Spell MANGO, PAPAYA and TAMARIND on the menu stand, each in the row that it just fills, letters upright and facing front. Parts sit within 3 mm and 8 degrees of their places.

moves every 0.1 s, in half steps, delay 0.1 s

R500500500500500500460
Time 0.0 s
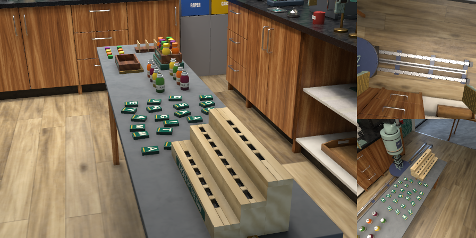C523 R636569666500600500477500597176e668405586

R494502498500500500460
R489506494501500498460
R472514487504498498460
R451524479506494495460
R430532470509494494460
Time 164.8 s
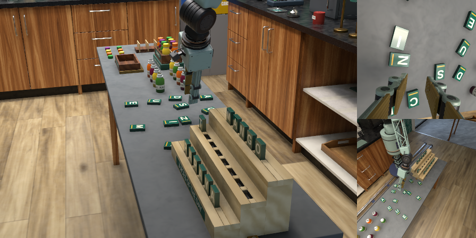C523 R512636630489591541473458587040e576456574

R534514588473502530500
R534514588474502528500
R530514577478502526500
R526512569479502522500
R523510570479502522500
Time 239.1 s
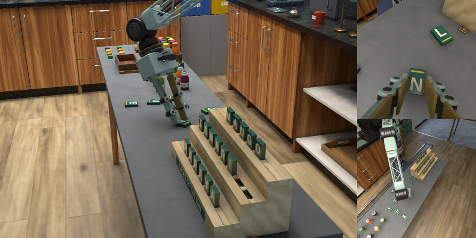C523 R499654617538587468435500424034e557523594

R500490500
R500484500
R500482500
R500486500
R500494500
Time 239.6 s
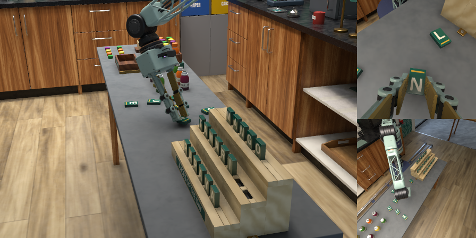C523 R499650617538587468435500424034e558520593

R500498500
hold
hold
R500490500
R498480496
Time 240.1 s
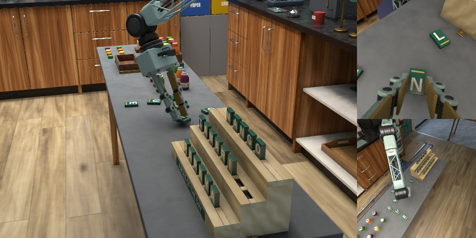C523 R499649617538587467435500424034e558520593

R492470477504506495500
R485466454508514489500
R479468432515520484500
R474476418516522482500
R473482412517524480500
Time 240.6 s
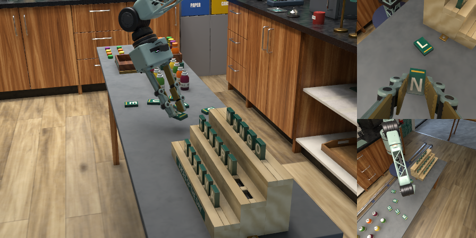C523 R495641603542586470425514435034e554514583

R475484414517526480500
R480484413519526482500
R483484415519526484500
R487482418519526484500
R489482417520526483500
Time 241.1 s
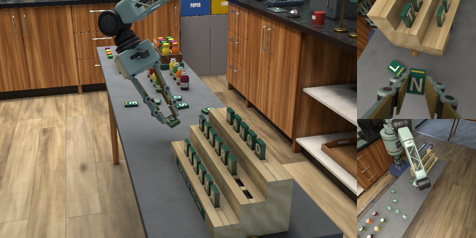C523 R490637582548584475417535457034e548513569

R492484417520526483500
R495484419520524483500
R499482422522524484500
R501482421522524484500
R505482424522524484500
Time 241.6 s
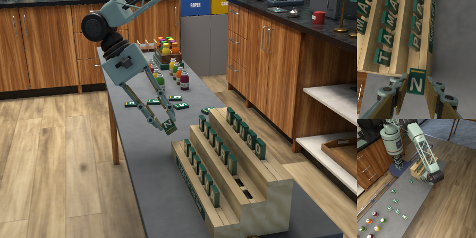C523 R488633560556581481417554487034e544510553

R506484425524524485500
R509484424524524485500
R513482425525524486500
R515482426525522486500
R517484428526522485500
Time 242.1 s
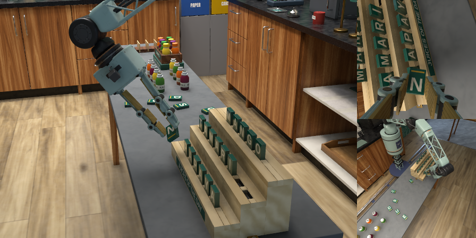C523 R491628539562577487425563520034e541507537

R518486429526522485500
R518486429528522486500
R523486430528520489500
R524488431528520489500
R527488430530520487500
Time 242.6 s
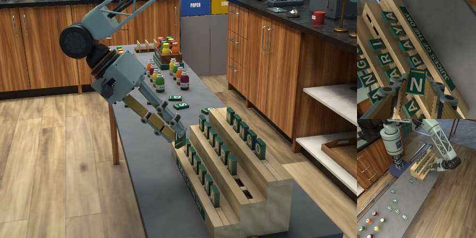C523 R497624517569572496441560554034e541504519

R527488433530518487500
R532488434530518487500
R533488435530518490500
R537490437530516490500
R539492437533516489500
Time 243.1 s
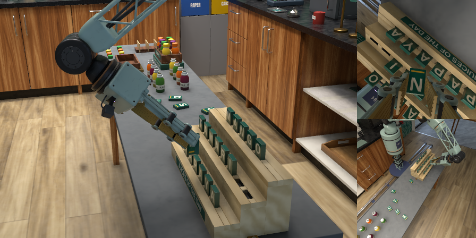C523 R506621499576565504457544579034e542502503

R542494437533516489500
R545494439533514489500
R549496441534512491500
R549498441534512491500
R551502445533510492500
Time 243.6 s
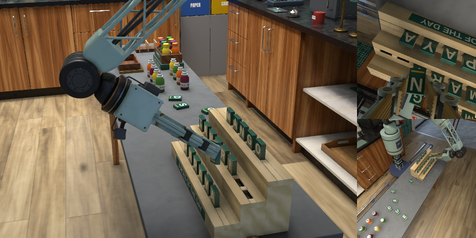C523 R518620484581557514470520593034e543502490

R550506453529510494500
R545514466521508496500
R536522479514504498500
R520522490507504498500
R508516496
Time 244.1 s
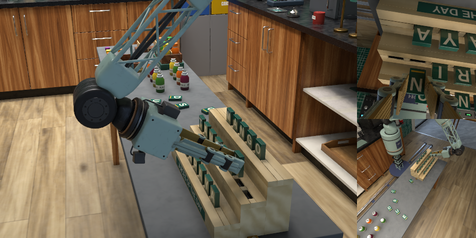C523 R530624474584550521476500597034e545504478

hold
hold
hold
R500504500
R500508500
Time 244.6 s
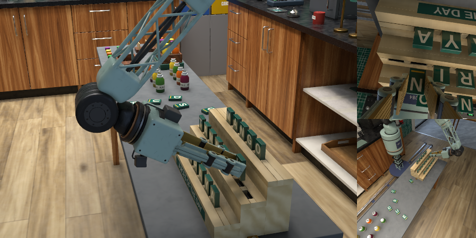C523 R530625475584550520477500597034e545504478

R498510499
R498510499
R498512499
R500512500
R500510500
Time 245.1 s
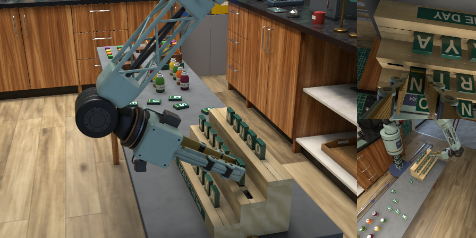C523 R530628474584550520477500597034e544507478

R500510500
R500510500
R500510500
R500510500
R500512500
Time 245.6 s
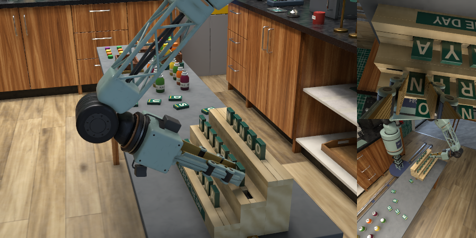C523 R530631474584550520477500597034e544509478

R500508500
R500504500
hold
hold
R500500500500500500500
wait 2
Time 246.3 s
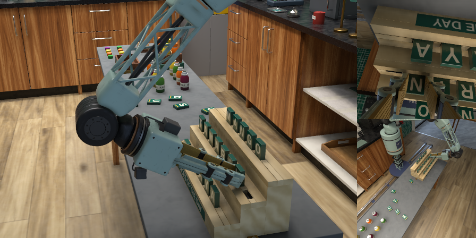C523 R530632474585550520477500597034e543510478

hold
R500500500500500500510
R500500500500500500505
hold
hold
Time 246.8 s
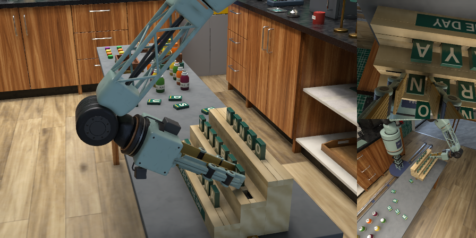C523 R530632474584550520477500597042e543510478

hold
hold
R497500500
R490498500
R477492498502500501500
R458478499502500504500
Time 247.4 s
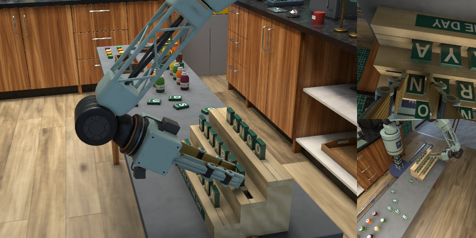C523 R529631474584550520477500597040e543511478

R450470517505500506500
R454474555512500517500
R463484590518500523500
R471486606520498527500
R473490607520496527500
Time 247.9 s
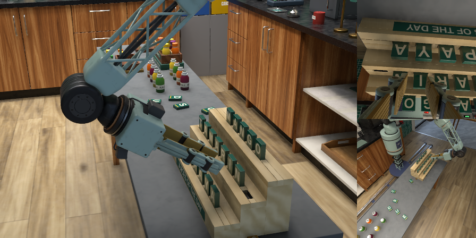C523 R516625488577558525478487597040e544502486

R474490605521496528500
R473492607520494530500
R474492608517492530500
R476494609517492530500
R479496609517492530500
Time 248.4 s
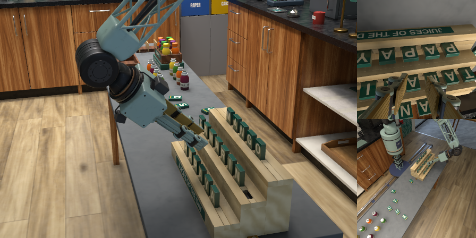C523 R510623516560571537482467593040e548485497

R479498609516490529500
R479496609514488528500
R480500610513490530500
R483502610511490528500
R484504612508488529500
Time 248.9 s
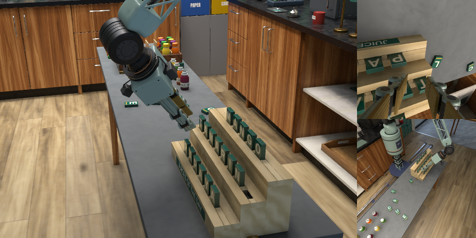C523 R504623546539578549487452587040e554472510

R485506611507488528500
R489506612504490528500
R490510610501492528500
R492510611498492529500
R493512610497492528500
